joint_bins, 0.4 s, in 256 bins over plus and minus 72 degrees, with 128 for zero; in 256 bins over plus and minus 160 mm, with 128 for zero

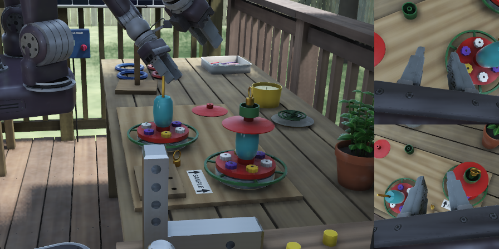R joints 57 -8 33 93 -129 -59 -99, 389 -426 348, 67 19 -72, 27 -96 0, 34. L joints -29 -5 65 82 99 17 63, 444 -102 175, 41 -56 -72, -80 -59 1, 40. Torso joints 645. Camera -167 -1448 557, 42 84 -34, 90 -43 2

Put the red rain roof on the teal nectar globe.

128 128 128 128 128 128 128 93 145 157 115 112 117 134 131 107 128
